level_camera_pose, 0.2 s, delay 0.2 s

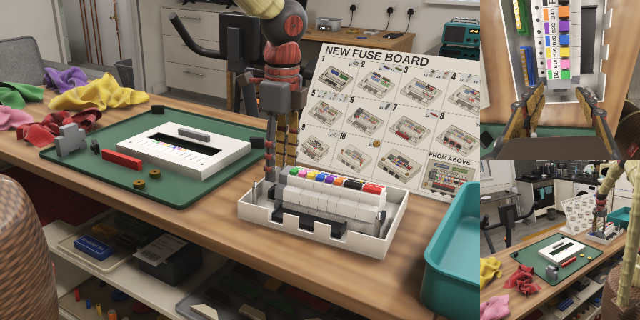R 76 397 840, 0 100 0, -48 0 -88, 61. Base. Camera 480, 0 42 91, 100 0 0
R519599460500600500452500412061 B500500500

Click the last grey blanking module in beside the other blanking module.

R496594472500600500451500413061
